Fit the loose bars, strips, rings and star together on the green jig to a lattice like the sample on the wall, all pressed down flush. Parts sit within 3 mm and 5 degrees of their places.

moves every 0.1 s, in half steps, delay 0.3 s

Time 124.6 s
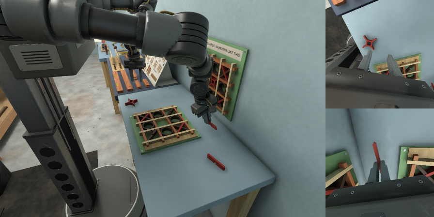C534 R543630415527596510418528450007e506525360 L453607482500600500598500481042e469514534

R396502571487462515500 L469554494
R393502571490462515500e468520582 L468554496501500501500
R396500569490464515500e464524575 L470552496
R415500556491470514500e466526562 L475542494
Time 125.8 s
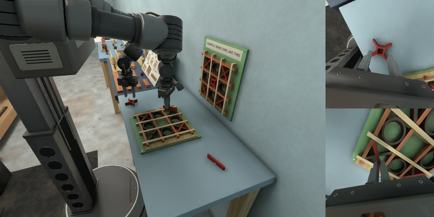C534 R498630446502600500457501410007e495529394 L441631480500600500598501481042e463539532

R497512497 L499534499
R496516499499500501500 L500540500
R497516500 L497536500
R497518500 L497530500
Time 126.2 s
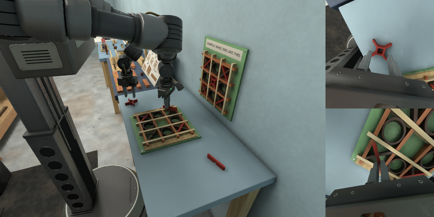C534 R498630446502600500457501410007e495529394 L441632480500600500598500481042e462540532

R496520499 L496524499
R497520497 L497516497
R497520497 L499508499501500499477
R497522497e489528503 L499504499
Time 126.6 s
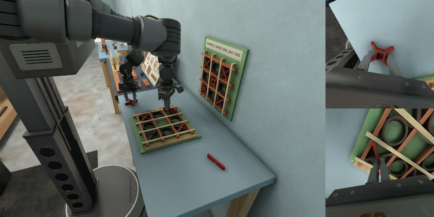C534 R498633446501600499457499410007e493531395 L441639480499600500598501481042e458545534

R497526497e489528500 L497504500500500500500
R497518497
R496502499
hold
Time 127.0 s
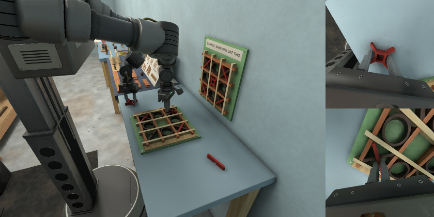C534 R498636446502600499457500410007e492534395 L441642480500600501598500481034e457547534

hold
R499500499
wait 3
R496500499500500500510 L497482500
R496500499500500500506 L499464499
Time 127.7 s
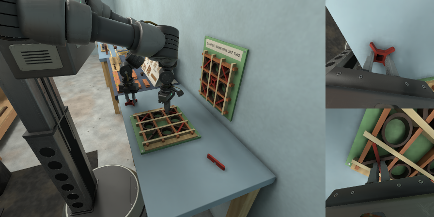C534 R498638446501600499457500410007e492535395 L441642480500600500598500481029e457547534

L501450496
R497498497 L503448489500498500500
R497496497 L514464475500494500500
R497490497 L527488459500490500500
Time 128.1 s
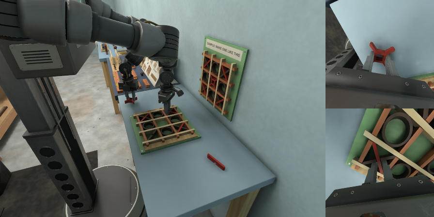C534 R498638446501600499457500410017e492535395 L441637480500600500598500481029e459545534

R496478499 L540502447501488501500
R497470497 L546502441500486500500
R500478492500502500500 L546500438501484499500e536488442
R504490482500504500509 L546500438501484499500e533486442
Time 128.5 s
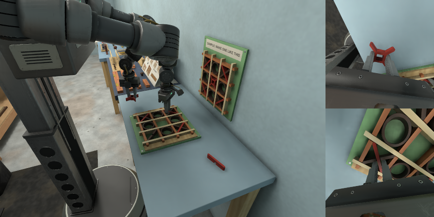C534 R498636446501600499457500410013e492535394 L446631474500600500599500486029e466540528

R522498453500508500500 L547502437500484500500e527488448
R539500422500512500500 L547502437500486500500
R552500396500518500500 L547500437500484500500
R559498383500520500500 L547500437500484500500
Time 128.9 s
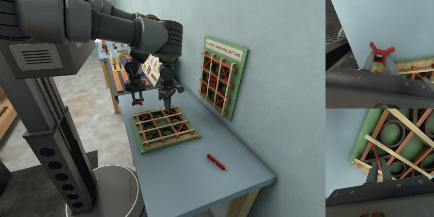C534 R499632444501600499456500410014e495532392 L456631462500600501600500497029e474538514

R562496377500520500500 L546502438499484499500
R562496377500520500500e520488398 L544502439500486497500
R560500379501522501500e513488405 L546500441501486499500
R560502379501522501500 L547500439500484500500
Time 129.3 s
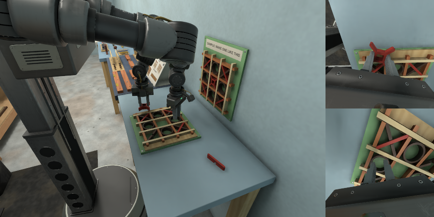C534 R511632422501600499444500417022e502530373 L467631449499600501600501509029e478537503

R562500377500522500500 L547500439499484499500
R562500377500520500500 L547502439499484499500
R560500379500520500500 L547500439500484500500
R560500382500520500500 L544500442500486500500
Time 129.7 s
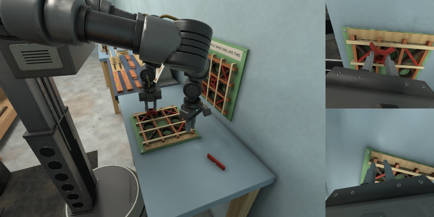C534 R525631397500600500432500427022e506527351 L477631436499600501598501520029e481537492

R547500406500516500500 L534500452500488497500e503492446
R532500432500512500500 L523502466500492497500
R513500465 L511500483
L503500497500498500500
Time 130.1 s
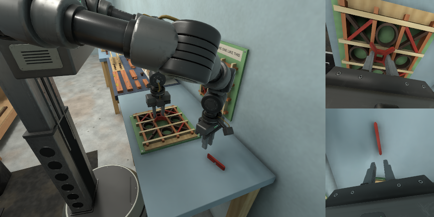C534 R539631372500600500422500437022e505526333 L488631424499600501595501530029e482537480

hold
hold
hold
hold
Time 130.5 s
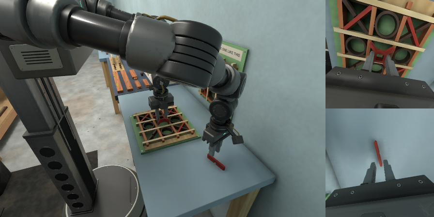C534 R542631366500600501420500440022e504526329 L490631421500600501594500533029e482536474

R496510499 L497506500
R497522500 L497512500
R497532500 L497516500
R497532500 L497516500
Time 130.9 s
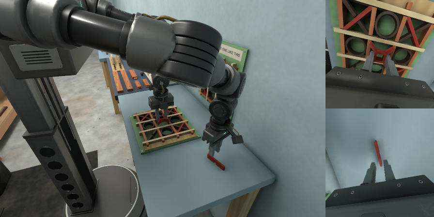C534 R542631366500600501420500440022e504526329 L490631421500600501594500533029e482536474

R493530499 L497518500
R494522500 L497520500
R494514500 L497520500
R496508499499502499478 L496520501
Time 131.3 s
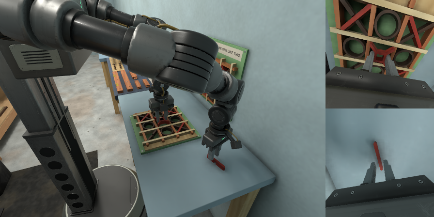C534 R542638366500600500420500440022e503530331 L490634421500600501594500533029e481537474

L496520501
L497516500
L497508500
L497506500
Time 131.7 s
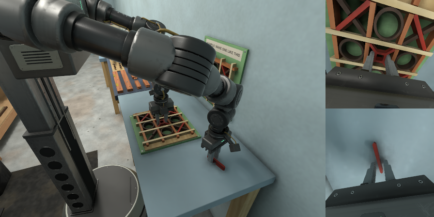C534 R542641366500600500420500441022e503532333 L490638421500600501594500533029e480540473

L497504500
hold
hold
hold
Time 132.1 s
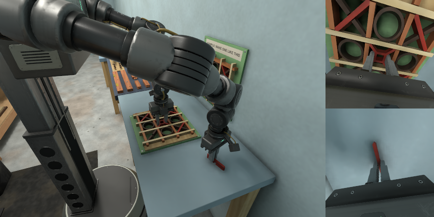C534 R542640366500600500420500441007e503532333 L490639421500600501594500533029e480541473

hold
R496502499
R497504497
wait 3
L500500500
hold
hold
L497502500
R496502499 L497502500500500500510
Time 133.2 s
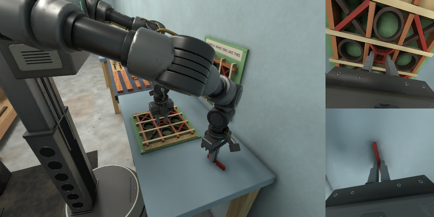C534 R542640366500600500420500441007e503532333 L491639421500600501594500533029e480541473

R496490499 L496502501500500500506
R496472499
R497458500
R494454500 L496500499
R491462503 L496498499
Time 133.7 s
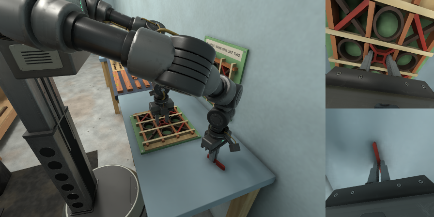C534 R542640366500600500420500441007e503532332 L491639421500600501594500533038e480541473

R487474504500498503500 L497494500
R467488515499492501500 L497482500
R443496528500488500500 L499468501
R419502540500484500500 L496464504
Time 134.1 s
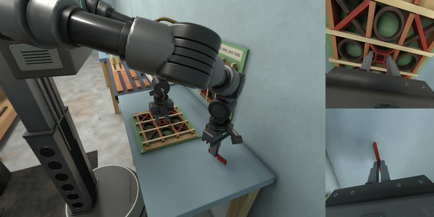C534 R542631366501600500419501441007e504526329 L490639421500600501594500533035e480541473

R404502547500482500500 L493470510500500500540
R398502553500478500500e504508521 L491458531500500500540
R398500553500478500500 L488436562500500500540e519434565
R399500555500478503500 L485414588500500500539e521404589
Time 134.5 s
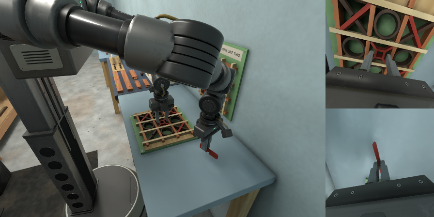C534 R532629371500600500424500435007e503525327 L491633421500600501594500533035e481537474

R396502554500480503500 L481404603e512392600
R398502553500480500500 L478428609e498418606
R396500552500478500500 L478466612
R399502552500478500500 L479496610
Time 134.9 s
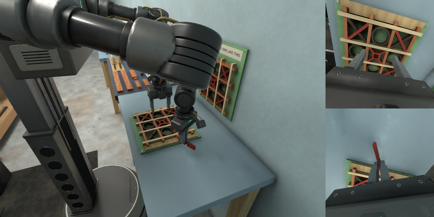C534 R511629382500600500435500424007e504527330 L489620432500600500594500533079e484525486

R401502553500480500500 L481502609499500501500
R415502545499482501500 L482502593
R433502532499486501500 L485502571
R460500517500492500500 L490502538
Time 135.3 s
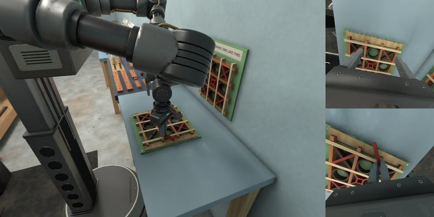C534 R490629393500600500448501415007e504531341 L485611455500600500594500533090e482514508

R483502503 L494500511
R496502499
hold
hold
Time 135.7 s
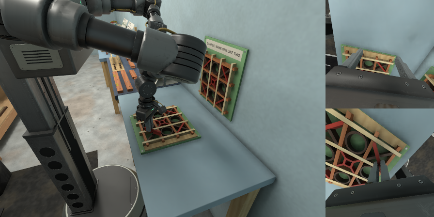C534 R476629400500600500457500410007e504535353 L482611470500600499594500533090e475514524

L496502501
hold
R497500500 L494502500
R497500500
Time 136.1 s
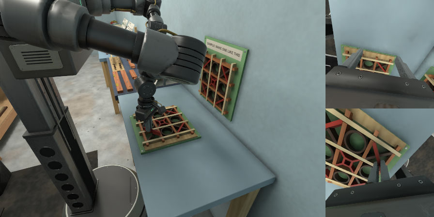C534 R476630400500600500457500410007e504536353 L482611470500600500594500533090e475514524

hold
hold
R496506501
R494514500
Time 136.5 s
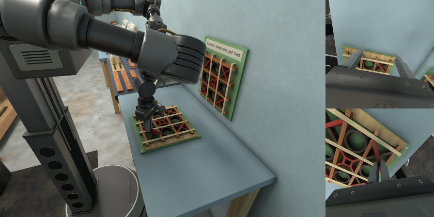C534 R476630400500600500457500410007e504535353 L482611471500600500594500533090e475514524

R496518499
R497518500
R497518500
R496520499
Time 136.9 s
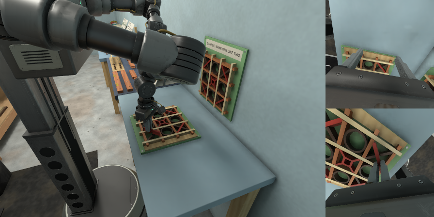C534 R476631400500600500457500410007e503536353 L482611471500600500594500533090e475514524

R496526499
R494528500
R496526501
R497528500
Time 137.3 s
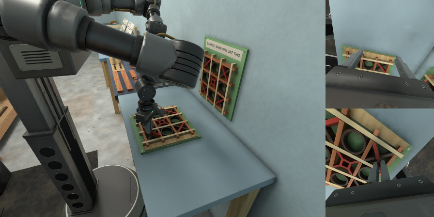C534 R476633400500600500457500410008e503538353 L482611471500600500594500533090e475514524

R499520499
R499510499
R497498500
hold
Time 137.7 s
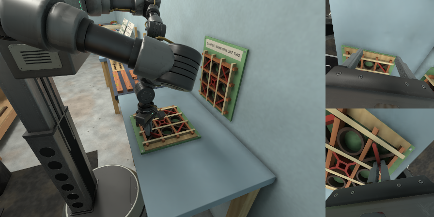C534 R475637400501600500457500410008e502541353 L481611471500600500594500533090e475514524

hold
hold
hold
hold
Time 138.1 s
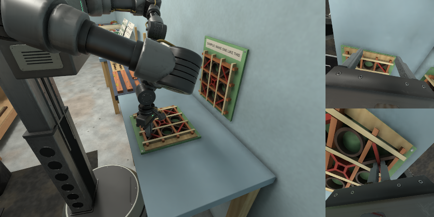C534 R476638400500600500457500410007e501542353 L482611471500600500594500533090e475514524

R499500499
hold
hold
hold
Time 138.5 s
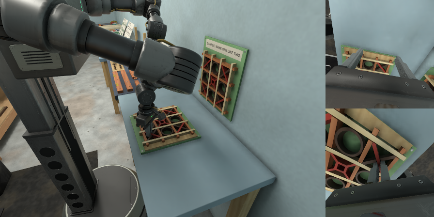C534 R476638400500600500457500410007e501542353 L482611471500600500594500533090e475514524

R497502497500500500510
R497500497500500500506
hold
hold
hold
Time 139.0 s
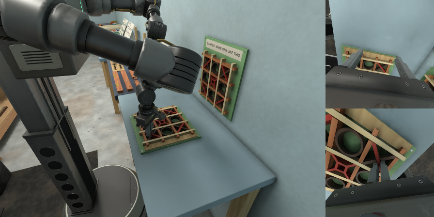C534 R476638400500600500457500410007e501542352 L482611471500600500594500533090e475514524

R497500500
R497498500
R497494500
R497486500e506482506
